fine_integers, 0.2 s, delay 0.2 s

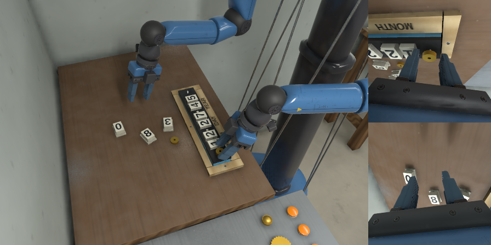R 486 -161 89, 32 4 -95, -94 -13 -33, 47. L 321 127 56, 44 -16 -88, 33 94 0, 40. Base. Camera 640 577 782, -26 -61 -75, -92 40 0
48600,-16087,8868,-21729,18855,-3204,4703,32105,12706,5622,4491,26194,-1122,3988,0,0,0

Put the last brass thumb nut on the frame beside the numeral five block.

45915,-8329,8207,-24112,17042,-2294,4703,32716,12605,8589,4592,27530,-841,3988,-14,14,4
